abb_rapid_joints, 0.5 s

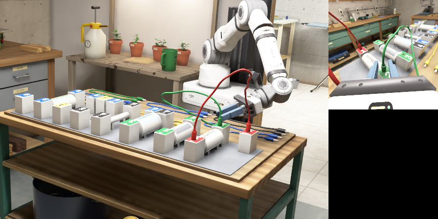R joints -56 54 80 -77 73 -49, 599 421 979, 80 -47 -36, -51 -86 0, 28. Torso joints 512. Base. Camera 1876 1263 1424, -73 -63 -28, -66 75 6
MoveAbsJ [-55.6,53.6,80.2,-76.9,72.9,-48.9], vmax, fine, tool0;
g_MoveTo 27.8;
Set_torso [511.8];
Set_base [0.0,0.0,0.0];

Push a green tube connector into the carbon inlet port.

MoveAbsJ [-55.9,53.4,80.3,-76.6,73.1,-49.0], vmax, fine, tool0;
g_MoveTo 28.3;
Set_base [-0.2,0.0,0.0];
